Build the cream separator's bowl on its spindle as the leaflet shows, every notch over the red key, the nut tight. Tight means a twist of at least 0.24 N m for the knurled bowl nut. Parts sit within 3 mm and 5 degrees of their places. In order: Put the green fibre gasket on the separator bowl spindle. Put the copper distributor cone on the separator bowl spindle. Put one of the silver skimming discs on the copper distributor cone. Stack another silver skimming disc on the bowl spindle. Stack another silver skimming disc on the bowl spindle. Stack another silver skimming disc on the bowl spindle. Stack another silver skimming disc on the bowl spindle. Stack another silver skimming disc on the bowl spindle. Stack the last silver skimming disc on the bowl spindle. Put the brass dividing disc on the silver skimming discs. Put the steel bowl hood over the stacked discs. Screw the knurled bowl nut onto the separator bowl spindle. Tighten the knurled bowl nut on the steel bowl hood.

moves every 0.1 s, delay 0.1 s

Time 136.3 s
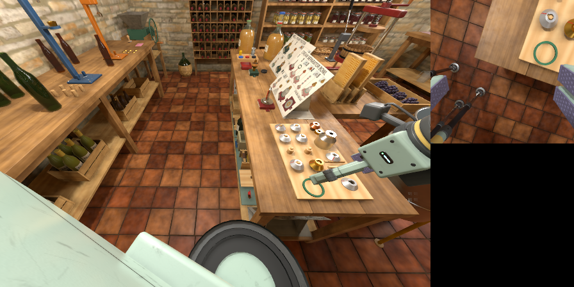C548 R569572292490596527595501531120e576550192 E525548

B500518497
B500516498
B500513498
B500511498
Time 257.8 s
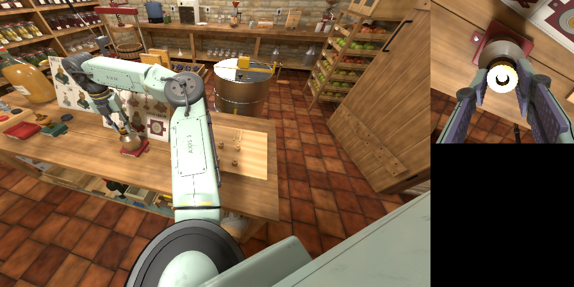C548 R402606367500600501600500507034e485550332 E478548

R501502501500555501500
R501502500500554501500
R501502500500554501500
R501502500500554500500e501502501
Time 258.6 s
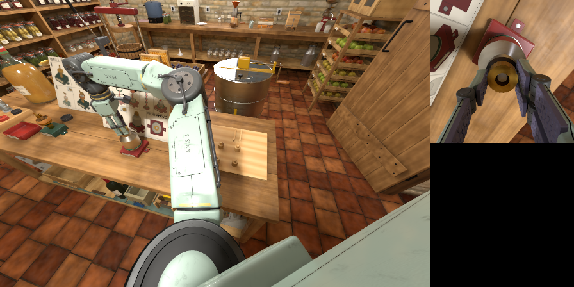C548 R402606368500600500512500401034e484547331 E478548

hold
hold
R501502500500500500510
R501502500500500500509
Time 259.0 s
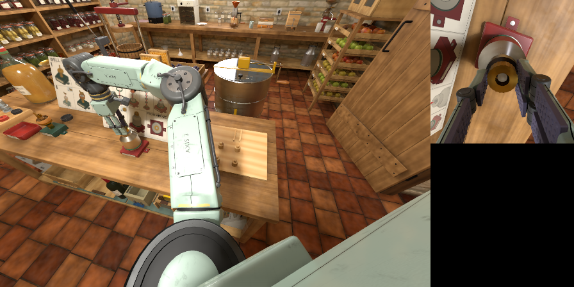C548 R402606368500600500507500400034e484547331 E478548

hold
hold
R500500500500496500500
R500500500500478500500
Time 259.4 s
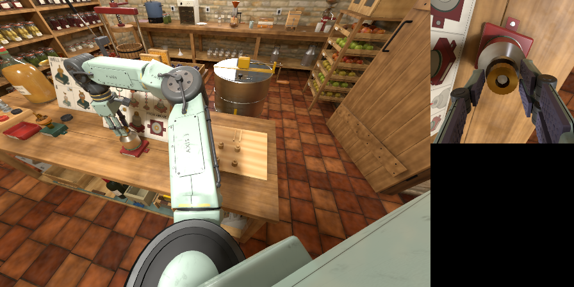C548 R402607368500600500507500400043e485547331 E478548

R500500500500458500500
R500500500500449500500
R500500500500447500500
R500500500500446500500
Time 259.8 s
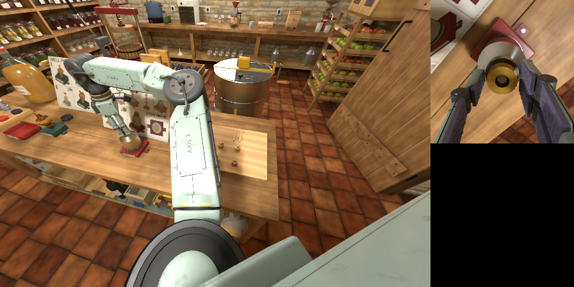C548 R402607367500600500562500422043e485550332 E478548

R500500500501446500500
R500500500501446500500
R500500500500446499500
R499500500500445499500
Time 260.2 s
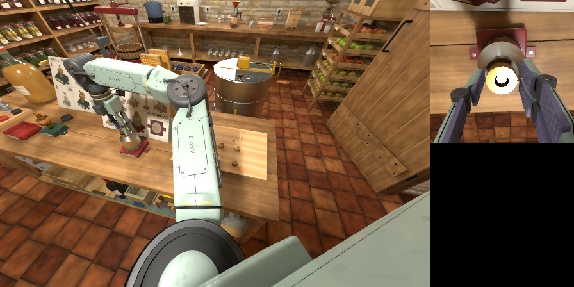C548 R402606368500600501599500489043e485553333 E478548

R499500500500445500500
R500500499500447500500
R501500500500446500500
R500500500500445500500
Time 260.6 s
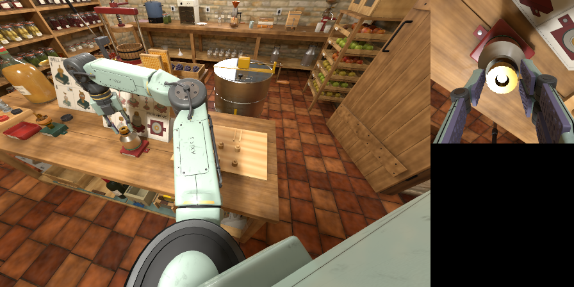C548 R402606367500600500583500555043e485555333 E478548

R500500500500446500500
R500500500500446500500
R500500500500445500500
R500500500500446500500
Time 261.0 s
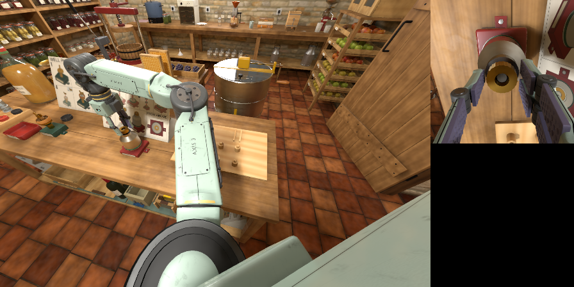C548 R402606367500600500519500598043e485557334 E478548

R500500500501446499500
R500500500501446499500
R499500499500446500500
R500500500499445500500
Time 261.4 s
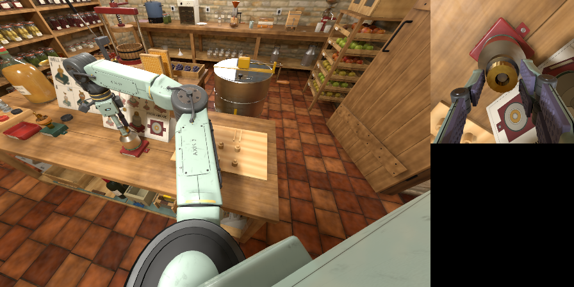C548 R402606367500600501444499583043e485559334 E478548

R501500501500445500500
R500500500500446500500
R500500500500446500500
R500500500500445500500
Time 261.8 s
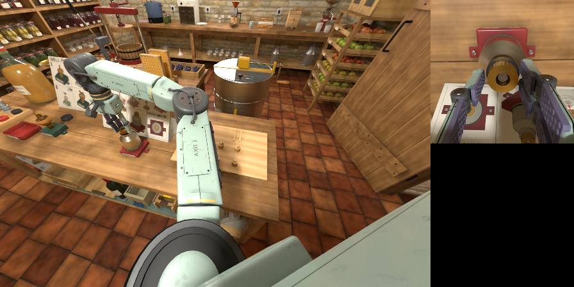C548 R402606367500600500402500518043e485561335 E478548

R500500500501446500500
R500500500501445500500
R500500500500450499500
R500500500500468499500
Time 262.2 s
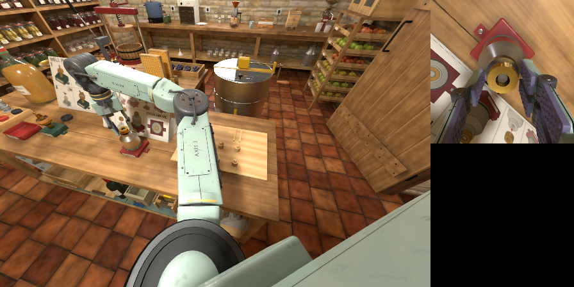C548 R402606367499600500424500435043e485563335 E478548

hold
R500500500500498500500
R500500500500500500482
hold
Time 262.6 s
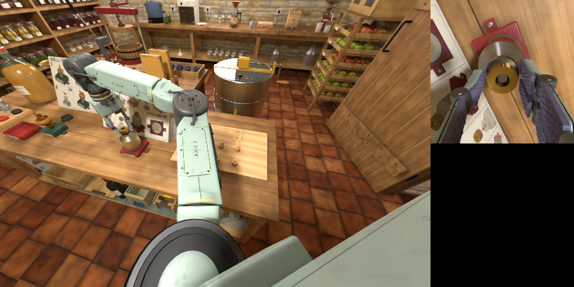C548 R402606367500600500439500421043e484563335 E478548

hold
hold
hold
hold
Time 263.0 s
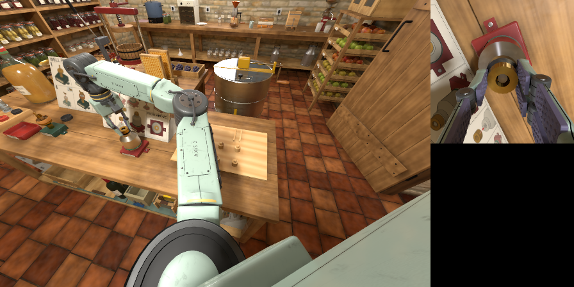C548 R402606367500600500439500421034e484563335 E478548

R500500500500504500500
R500500500500523500500
R500500500500543500500
R500500500500553501500
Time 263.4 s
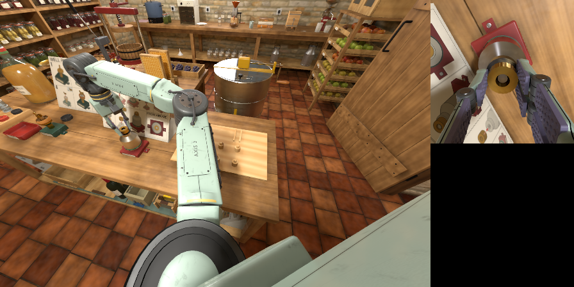C548 R402606367500600500423500437034e484562335 E478548

R500500500500554501500e502500500
R500500500500556500500
R500500500500555500500
R500500500500555501500
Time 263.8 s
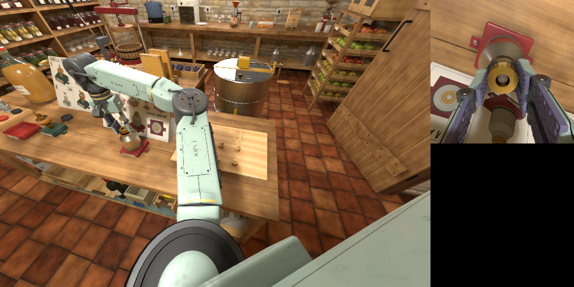C548 R402606367500600500401500511034e485561335 E478548

R500500501500555501500
R500500501500555500500
R500500501500555500500
R501500501501554500500
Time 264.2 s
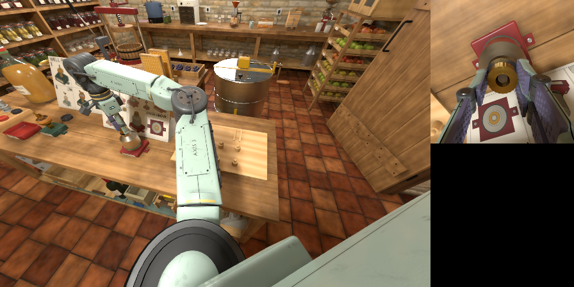C548 R402606367500600500431500573034e485560335 E478548

R501500501501555500500
R501500501500555500500
R501500501500555500500
R501500500501555500500
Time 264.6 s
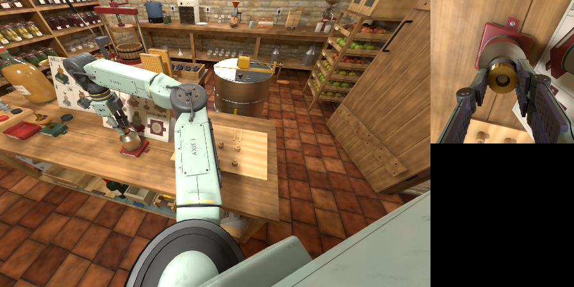C548 R402606367500600500504500600034e485558334 E478548

R501500500500555500500
R501500500500555500500
R501500500500555500500e501496499
R501500500500555500500
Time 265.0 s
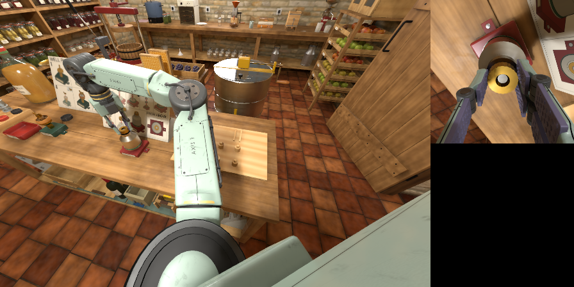C548 R402606367500600500574500567034e485555333 E478548

R501500500500554500500
R501500500500554500500
R501500500500555500500
R501500500500555500500
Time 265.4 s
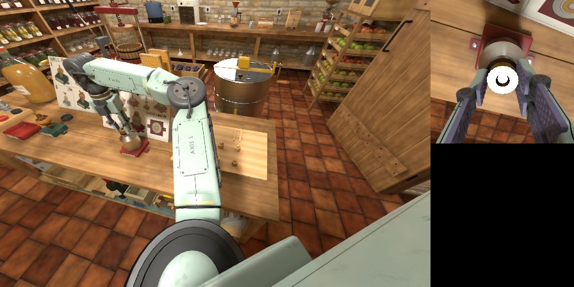C548 R402606368500600501599500483034e485552332 E478548

R501500500500555500500
R501500500500555500500
R501500500500555501500
R501500499500554501500
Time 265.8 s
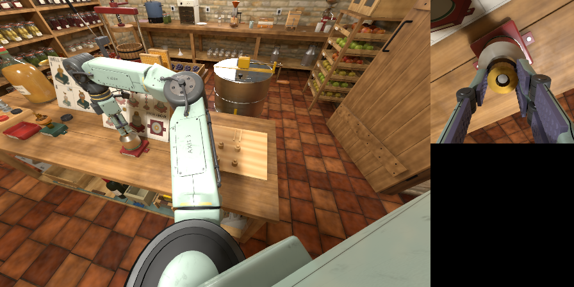C548 R402606368500600500557500418034e485549331 E478548

R500500499500552500500
R500500500500532500500
R500500500500513500500
hold
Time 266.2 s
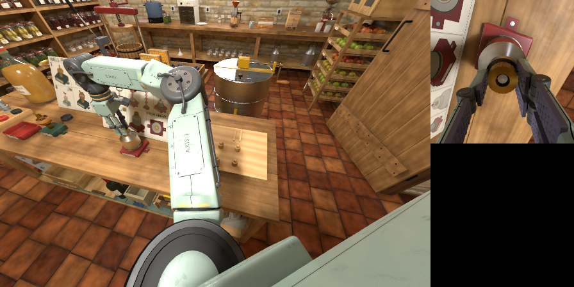C548 R402606368500600500501500400034e484546330 E478548

hold
R500500500500500500510
R500500500500500500509
hold
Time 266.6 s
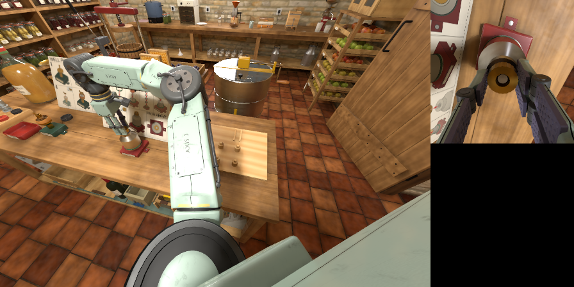C548 R402606368500600500500500400036e484546330 E478548

hold
R500500500500496500500
R500500500500478500500
R500500500500458500500
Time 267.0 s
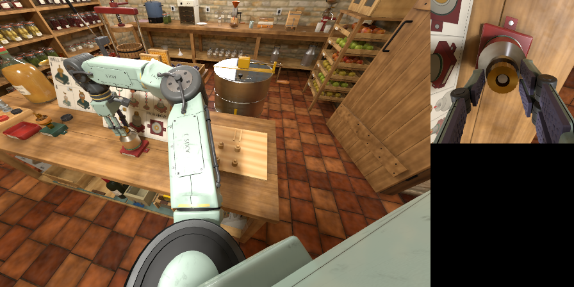C548 R402606368500600500502500400043e484547330 E478548

R500500500500447500500
R500500500500446500500
R500500500500444500500
R500500500500445500500
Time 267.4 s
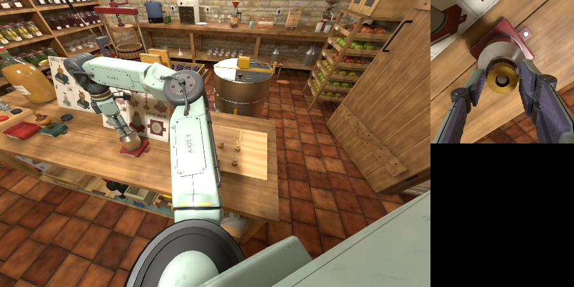C548 R402606368500600500573500432043e485550332 E478548

R500500499500446500500
R500500500501445500500
R500501500501444500500
R500501500500444499500
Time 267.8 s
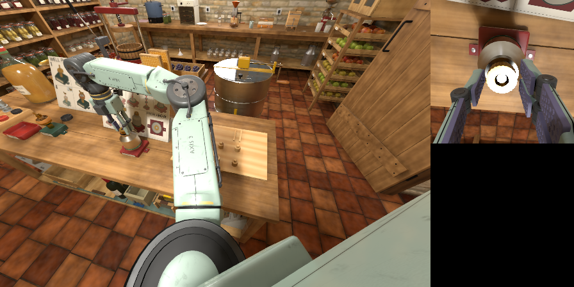C548 R402606367500600500600500494043e485553333 E478548

R500500500500446499500
R500500500500446500500
R500500500500445500500
R500500500500445500500
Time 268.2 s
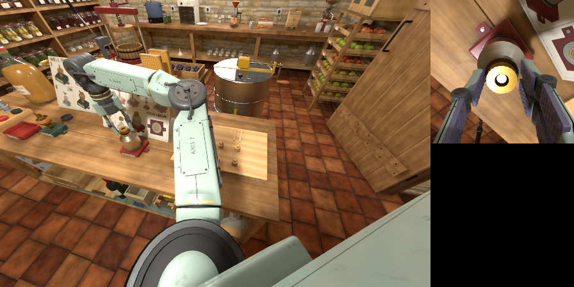C548 R402606368500600500574500568043e485556334 E478548

R500500500500445500500
R500500500500446500500
R500500499500445500500
R500500500500444500500
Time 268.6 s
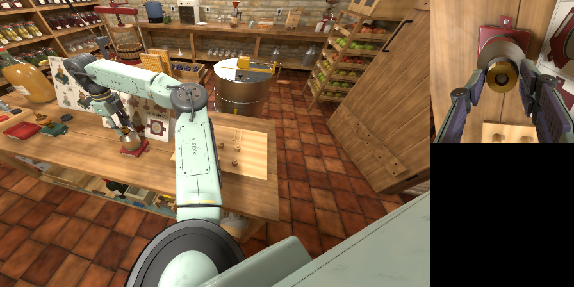C548 R402606368500600500503500600043e485558334 E478548

R500500500500446499500
R500500500500445500500
R500500500500445500500
R500500501500445500500
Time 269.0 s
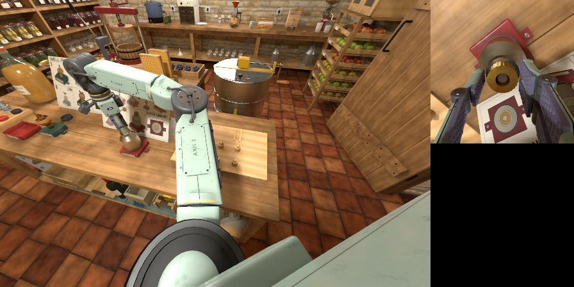C548 R402606367500600500430500571043e485560335 E478548

R499500500500445500500
R500500499501446500500
R500500500501445500500
R500500500500446499500
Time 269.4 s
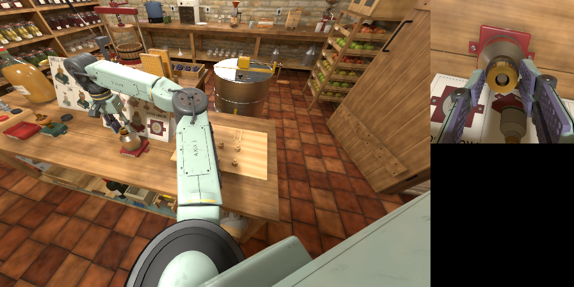C548 R402606367500600500400500498043e485561335 E478548

R500501500500445499500
R500500500500449500500
R501500500500467500500
hold
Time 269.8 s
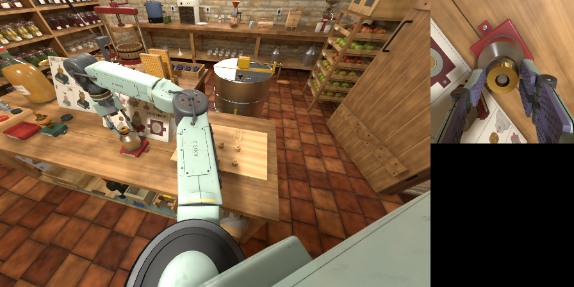C548 R402606367500600500435500424043e485563335 E478548

R500500500500498500500
R500500500500500500482
hold
R500500500
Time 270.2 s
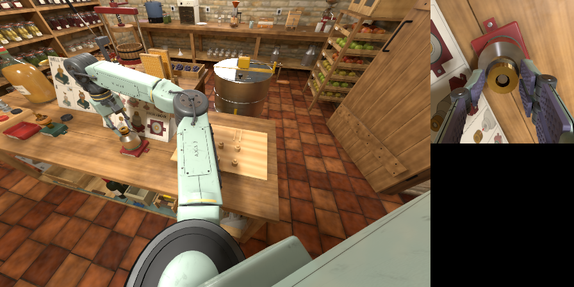C548 R402606367500600500438500421043e485563335 E478548

hold
hold
hold
R500500500500504500500
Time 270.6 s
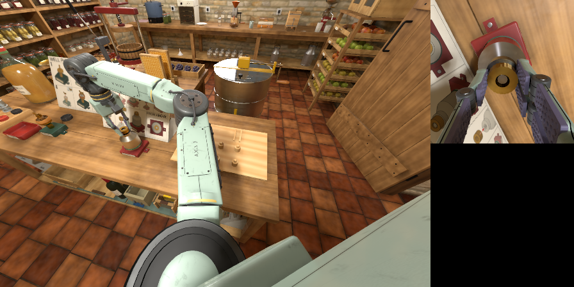C548 R402606367500600500438500421034e485563335 E478548

R500500500500522500500
R500500500500542500500
R500500500500553500500e500500500
R500500501500555500500
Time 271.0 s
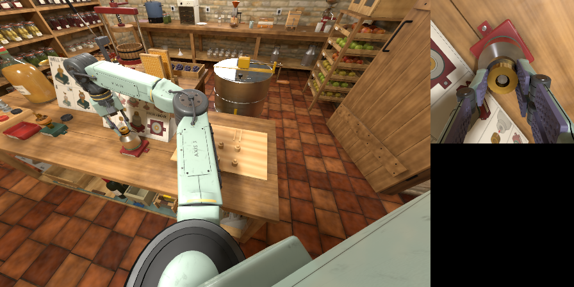C548 R402606367500600500417500444034e485562335 E478548

R500500501500555500500
R500500501500555500500
R500500501500556500500
R500500501500554500500
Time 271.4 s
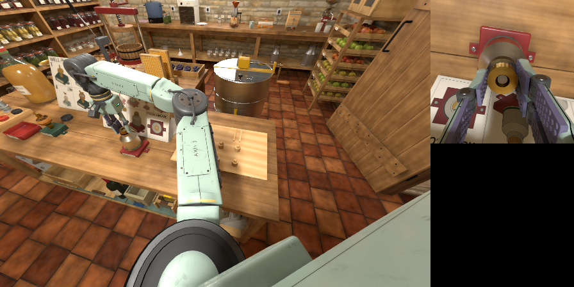C548 R402607367500600500402500521034e485562335 E478548

R501500501501554500500
R501500501501555500500
R501500501500555500500
R501500501500556500500
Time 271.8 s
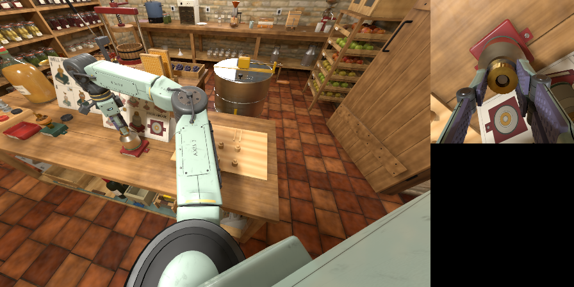C548 R402607367500600500446500584034e485560335 E478548

R501500501500555500500
R501500501500555500500
R501500500500554500500
R501500500500555500500
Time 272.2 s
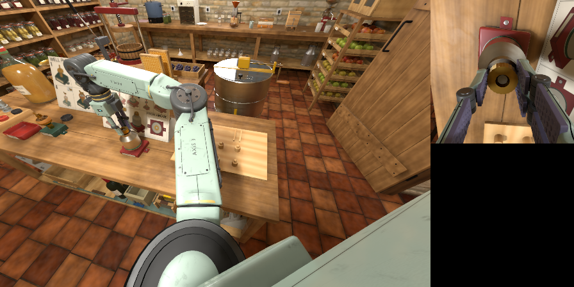C548 R402607367500600500524500597034e485558334 E478548

R501500500500555500500
R501500500500555500500
R501500500500555500500
R501500500500555500500
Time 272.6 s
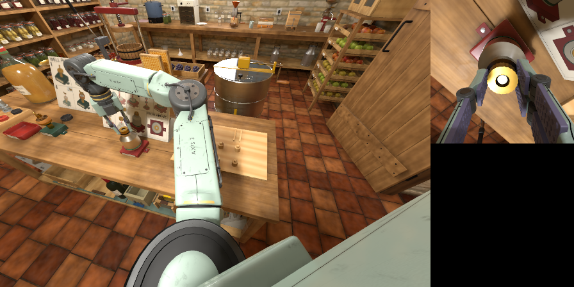C548 R402607368500600500586500550034e485555333 E478548

R501500499500555500500e500497499
R501500499500556500500
R501500499500555500500
R501500499500555500500
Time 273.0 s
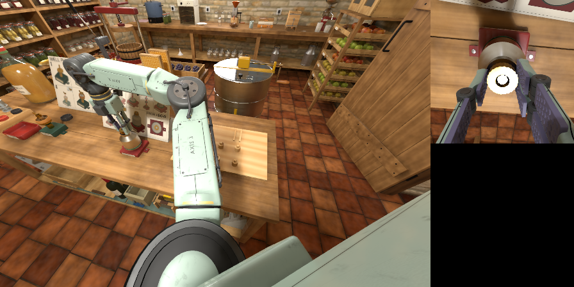C548 R402607368500600501596500473034e485553333 E478548

R501500499500554501500
R500500499500555501500
R500500499500556501500
R500500499500552500500
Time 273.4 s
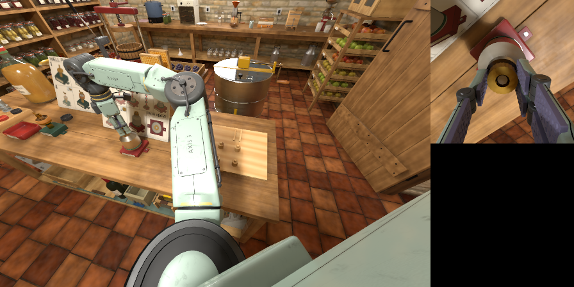C548 R402607368500600500538500407034e485549331 E478548

R500500500500532500500
hold
hold
hold
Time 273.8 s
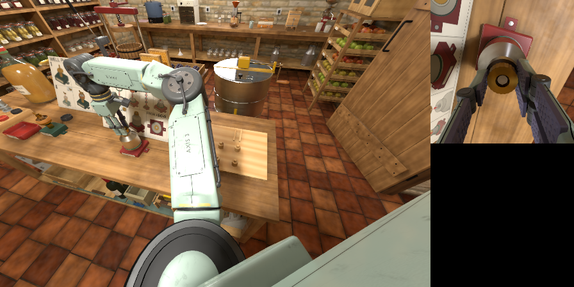C548 R402607368500600500500500400034e485547331 E478548

R500500500500500500510
R500500500500500500509
hold
hold
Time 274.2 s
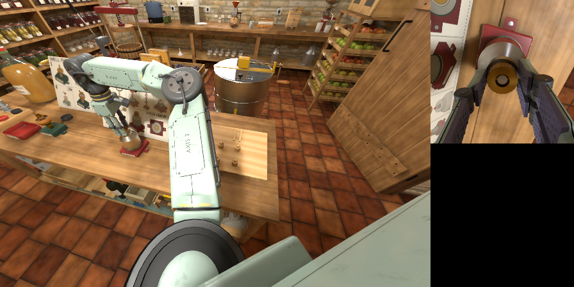C548 R402607367500600500500500400041e485547331 E478548

R500500500500488500500
R500500500500467500500
R500500500500451500500
R500500500500446500500
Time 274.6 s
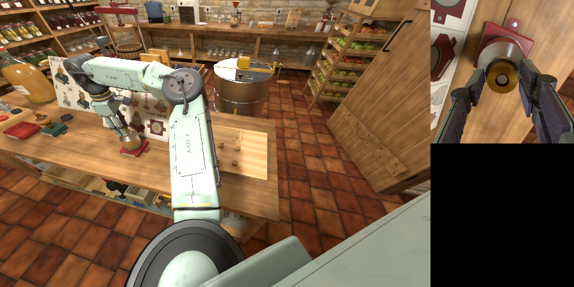C548 R402607368500600500531500405043e485549332 E478548

R500500500500445500500
R500500500500445500500
R500500500500445500500
R500500500500445500500
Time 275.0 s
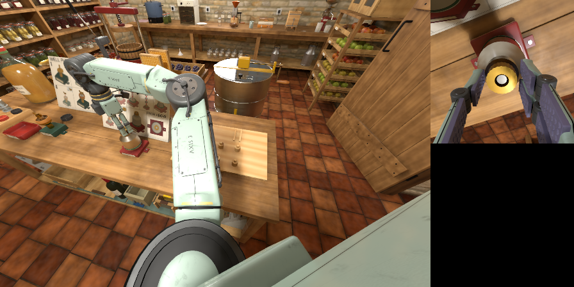C548 R402606368500600500590500456043e485552333 E478548

R500501500500444500500
R500500500501446499500
R500500499500445500500
R499500499500445500500
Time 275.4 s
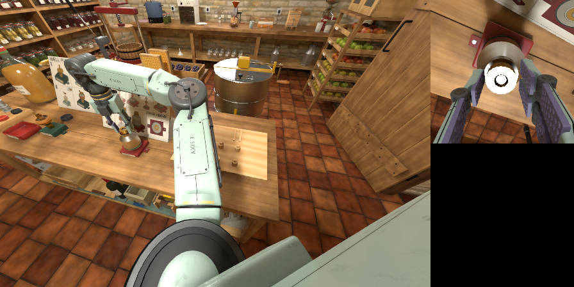C548 R402607368500600500597500524043e485555333 E478548

R500500501500445500500
R500500500500444500500
R500501500500445500500
R500500500500444500500
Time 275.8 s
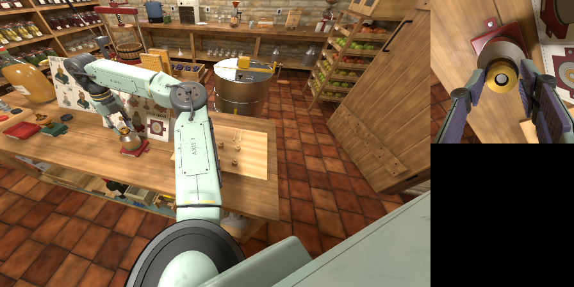C548 R402607367500600500541500591043e485558334 E478548

R500500500500445500500
R500500500501445500500
R500500500501446500500
R500500500500446499500
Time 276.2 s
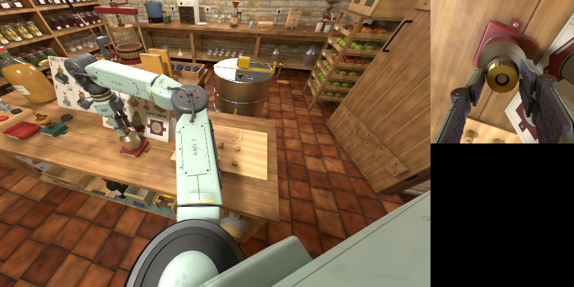C548 R402607367500600500472500596043e485559334 E478548

R500500500500445499500
R500500500500446500500
R500500500500445500500
R500500500500445500500
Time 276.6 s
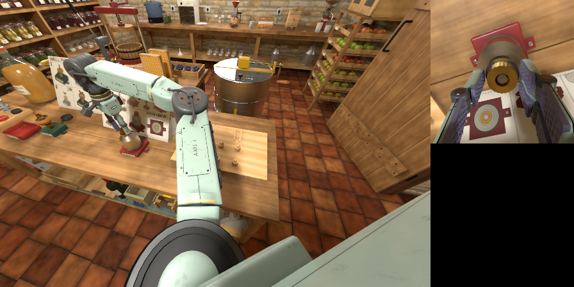C548 R402607367500600500407500537043e485561335 E478548

R500500500500446500500
R500500500500446500500
R500500500500445500500
R500500500501446499500
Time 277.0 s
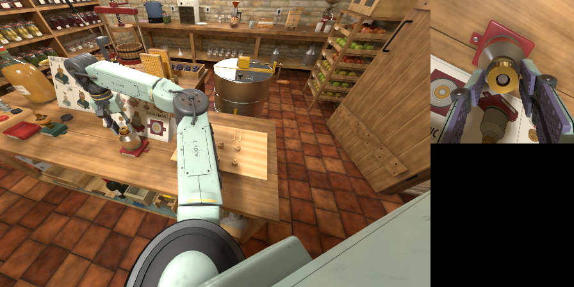C548 R402607367500600500405500468043e485562335 E478548

R500500500501457499500
R500500500500478500500
hold
hold
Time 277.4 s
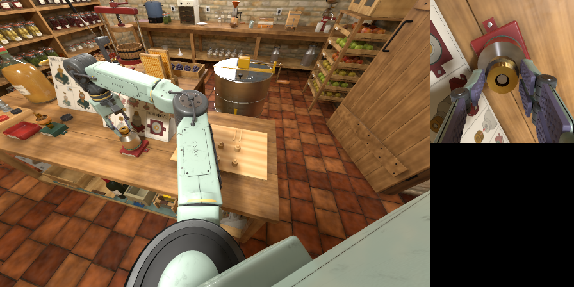C548 R402607367500600500438500421043e485563335 E478548

R500500500500500500482
hold
hold
hold
